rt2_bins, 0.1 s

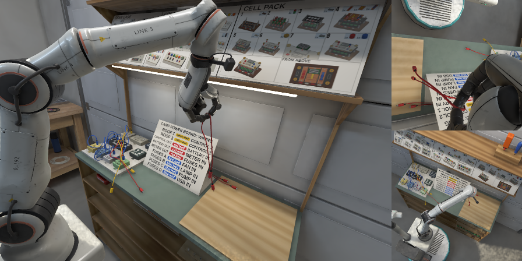R 547 -269 460, 71 -18 -68, -47 60 -64, 0, tips 25 56 154, 27 74 156, 9 64 89, -14 61 79, -31 59 72. Base. Camera 16 -551 662, 77 49 -40, 56 -83 6

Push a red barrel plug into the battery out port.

0 128 129 128 128 128 128 255 128 128 128 128 128 128 128 128 128 128 128 128 128 128 128 128 128 128
